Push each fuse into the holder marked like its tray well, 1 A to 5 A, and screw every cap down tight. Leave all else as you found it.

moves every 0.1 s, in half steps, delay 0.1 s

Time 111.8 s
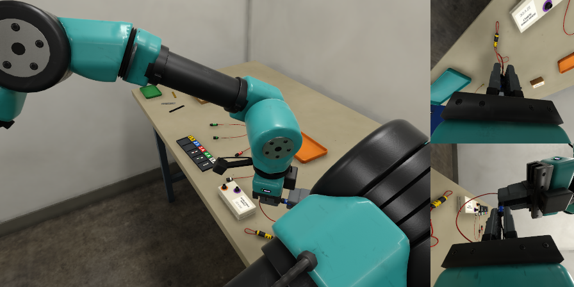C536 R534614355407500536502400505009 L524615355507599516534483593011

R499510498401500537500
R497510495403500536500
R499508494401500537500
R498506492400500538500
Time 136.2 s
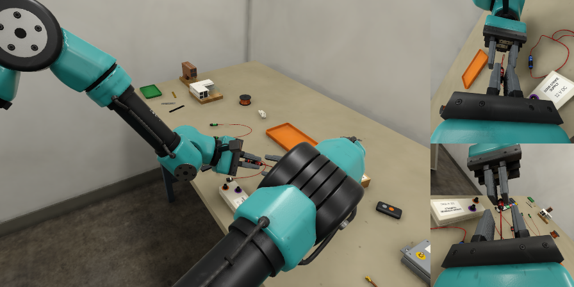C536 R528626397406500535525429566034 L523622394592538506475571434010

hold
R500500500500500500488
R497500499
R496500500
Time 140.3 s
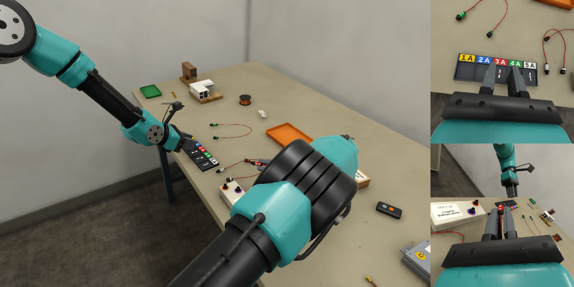C536 R524627398406500533524429567009 L474638441571558539549500413025

hold
hold
hold
L503504501500498500485
L505510502
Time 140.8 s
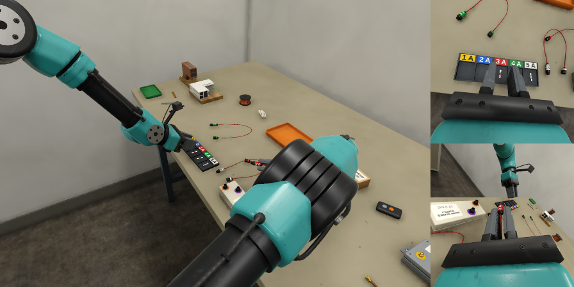C536 R524627398406500533524429567009 L474638441571558540549500413025

L508520502
L509526504
L506526503
L504520503
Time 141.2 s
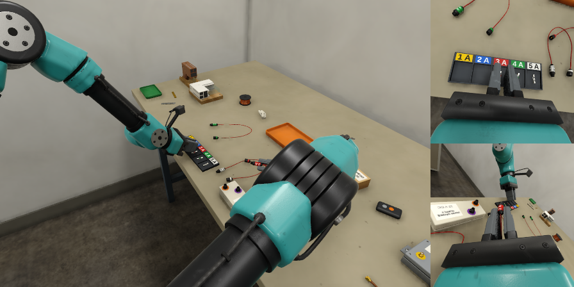C536 R524627398406500533524429567009 L476642442571558540549500413010

L500516500
L500510500
L500504500
hold
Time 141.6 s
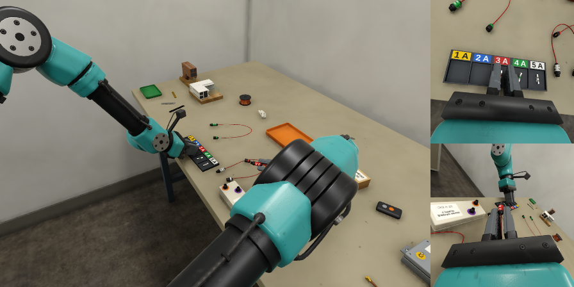C536 R524627398406500533524429567009 L477645442571558540549500413010

L500502500500500500490
hold
hold
hold
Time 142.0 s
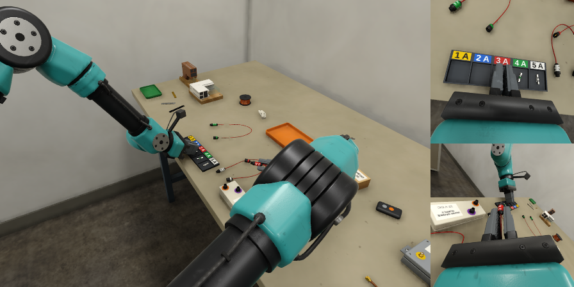C536 R524627398406500533524429567009 L477645442571558540549500413004

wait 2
L500494500
L501484497
L510470485506508503500
L523460471514516504500
L540458448524530505500
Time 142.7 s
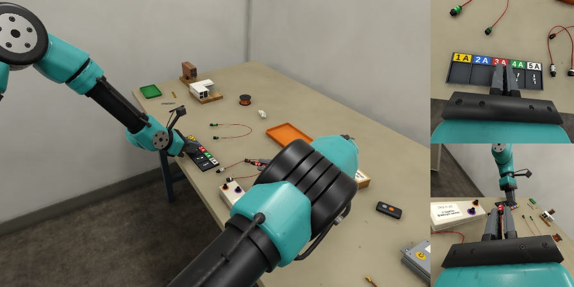C536 R524627398406500533524429567009 L478641440571558539546504411004

L554458429536542507500
L563460412543548508500
L567462407544550505500
L569462406547550501500
